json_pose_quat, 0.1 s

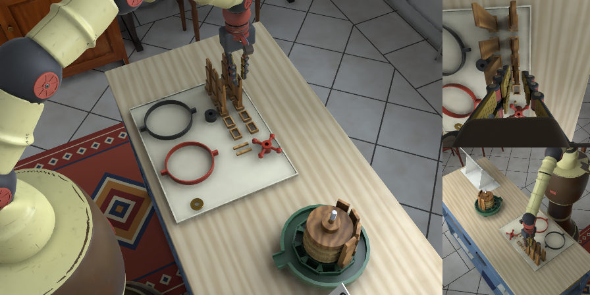R 759 141 152, 0 -1 -100, 96 -26 0, 21. Base. Camera 127 -645 1163, 34 48 -81, 78 -62 -5
{"arm": {"position": [0.759, 0.141, 0.152], "rotation": [0.002, 0.795, 0.607, -0.003], "gripper": 0.021}, "base": [0.000, 0.000, 0.000]}

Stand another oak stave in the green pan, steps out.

{"arm": {"position": [0.759, 0.141, 0.147], "rotation": [0.003, 0.795, 0.607, -0.001], "gripper": 0.000}}
